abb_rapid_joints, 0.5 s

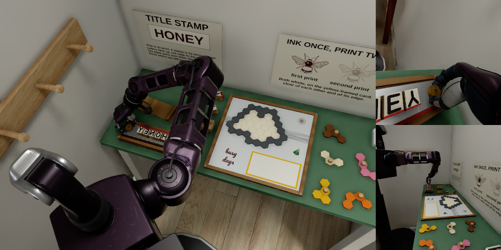R joints 98 49 -124 96 128 -37 -62, 474 -148 39, 0 -2 -100, 14 99 -2, 18, tips 11 23 105, 20 54 106, 5 54 105, -8 34 53, -17 33 47. Torso joints 675. Base. Camera -216 -122 980, 51 -19 -84, -49 -87 -10
MoveAbsJ [97.8,49.5,-124.4,96.2,128.4,-36.9,-61.9], vmax, fine, tool0;
g_MoveTo 18.4;
Set_thumb [11.4,23.1,104.5];
Set_index [20.2,54.2,105.9];
Set_middle [5.3,53.9,105.3];
Set_ring [-8.1,33.7,52.6];
Set_little [-17.3,32.9,47.5];
Set_torso [674.8];
Set_base [0.0,0.0,0.0];

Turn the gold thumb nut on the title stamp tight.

MoveAbsJ [111.5,46.0,-145.0,107.3,110.2,-12.8,-20.4], vmax, fine, tool0;
g_MoveTo 3.4;
Set_thumb [14.0,32.0,102.7];
Set_index [19.0,47.2,103.7];
Set_middle [5.2,49.4,103.7];
Set_ring [-8.1,33.7,49.6];
Set_little [-17.4,33.5,44.3];
Set_torso [673.2];
Set_base [0.0,-0.1,0.0];
